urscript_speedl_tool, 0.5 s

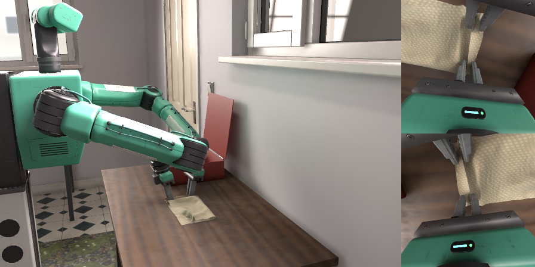R -137 602 1392, 21 98 5, 38 -4 -92, 14. L -54 601 1426, -18 98 -11, -39 3 92, 12. Base. Camera 618, 0 23 97, 100 2 0

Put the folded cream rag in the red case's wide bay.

speedl(in_tool([0.000, 0.010, 0.000, 0.00, 0.00, 0.00]), a=5) # right
rq_move(235) # right
speedl(in_tool([0.001, -0.010, 0.001, 0.00, 0.00, 0.00]), a=5) # left
rq_move(239) # left
set_base([0.000, 0.000, 0.000])
